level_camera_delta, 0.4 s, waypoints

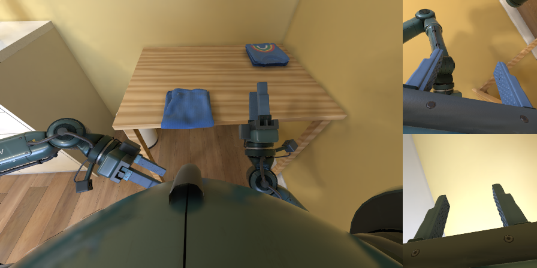R 136 229 306, -2 -58 81, 6 81 58, 59. L -103 360 144, 82 51 -25, -19 65 73, 70. Base. Head -4 52. Camera 1198, 0 79 62, 100 0 0

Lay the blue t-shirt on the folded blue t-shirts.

R480541516476492515500 L514476546474461466500 E500500
